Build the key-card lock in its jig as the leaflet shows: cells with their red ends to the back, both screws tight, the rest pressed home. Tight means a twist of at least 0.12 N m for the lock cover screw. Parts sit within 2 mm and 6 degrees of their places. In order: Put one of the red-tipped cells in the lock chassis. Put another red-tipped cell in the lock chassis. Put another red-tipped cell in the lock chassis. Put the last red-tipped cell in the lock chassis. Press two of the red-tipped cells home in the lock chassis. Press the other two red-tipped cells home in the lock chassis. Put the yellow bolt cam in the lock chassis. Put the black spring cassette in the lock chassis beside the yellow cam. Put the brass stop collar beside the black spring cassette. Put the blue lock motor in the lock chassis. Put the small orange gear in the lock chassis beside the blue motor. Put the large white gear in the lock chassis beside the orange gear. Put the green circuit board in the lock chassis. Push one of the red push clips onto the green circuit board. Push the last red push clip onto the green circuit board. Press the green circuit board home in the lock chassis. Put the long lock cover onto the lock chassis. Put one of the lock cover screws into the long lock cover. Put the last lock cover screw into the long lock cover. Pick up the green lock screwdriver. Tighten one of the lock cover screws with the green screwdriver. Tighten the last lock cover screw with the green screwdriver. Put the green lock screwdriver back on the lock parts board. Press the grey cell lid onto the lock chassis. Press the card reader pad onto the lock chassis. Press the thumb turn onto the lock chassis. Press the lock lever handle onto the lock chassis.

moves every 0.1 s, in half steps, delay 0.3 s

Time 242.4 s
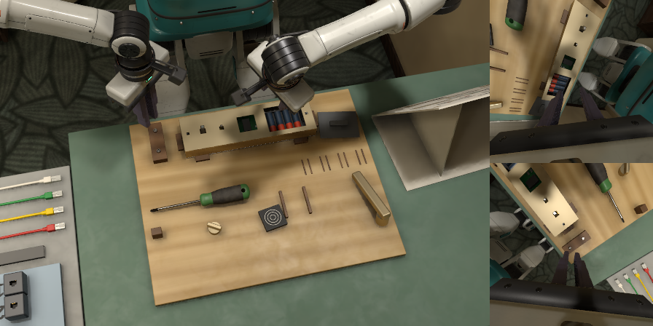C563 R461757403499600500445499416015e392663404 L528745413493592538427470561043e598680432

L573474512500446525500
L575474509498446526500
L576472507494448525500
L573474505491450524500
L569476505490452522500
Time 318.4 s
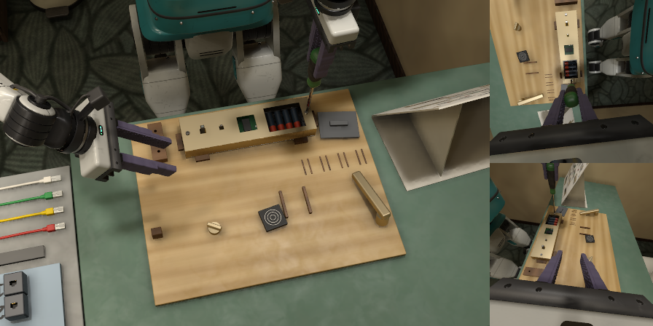C563 R475733369569571515521500402046e375689411 L542723413498600499445500583029e607655453

L502500499500392500500
L500498500500390500500
L501500502500390500500e487472511
L503500501500394500500
L502498499500406500500
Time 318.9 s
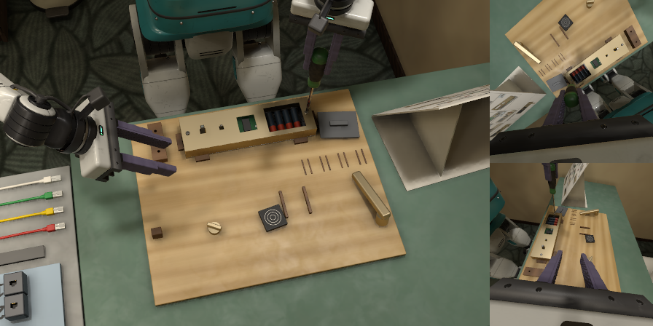C563 R475733369569571515521500402046e375690411 L543723412499600498400499506029e605649456

L500498500500422500500e485476507
L500500500500454500500
hold
hold
hold
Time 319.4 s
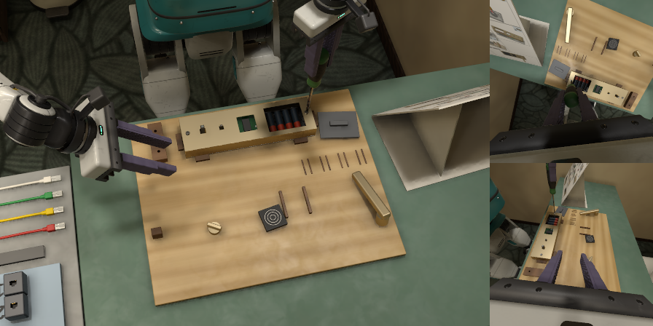C563 R475733369569571515521500402046e375689411 L543723413501600498432499427029e602643458

L500500500
L500504500
L500508500502500499500
L501508502
L501508502
L501506502
